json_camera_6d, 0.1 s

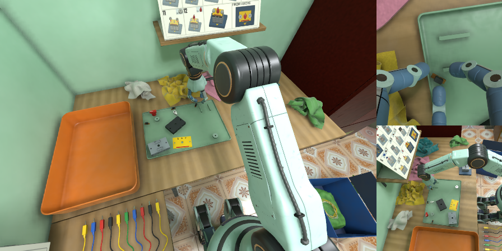R 63 -142 796, 21 54 82, -38 81 -44, 29, tips 0 -22 147, 20 11 147, -19 11 146. Base. Camera 633, 0 -56 -83
{"arm": {"position": [0.063, -0.142, 0.796], "rotation": [0.901, 0.222, -0.373, -0.383, 0.812, -0.441], "gripper": 0.029, "thumb": [0.000, -0.022, 0.147], "index": [0.020, 0.011, 0.147], "middle": [-0.019, 0.011, 0.146]}, "base": [0.000, 0.000, 0.000]}

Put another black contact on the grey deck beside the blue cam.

{"arm": {"position": [0.065, -0.139, 0.807], "rotation": [0.900, 0.223, -0.374, -0.384, 0.811, -0.441], "gripper": 0.029, "thumb": [0.000, -0.022, 0.147], "index": [0.020, 0.012, 0.147], "middle": [-0.020, 0.011, 0.146]}, "base": [0.000, 0.000, 0.000]}
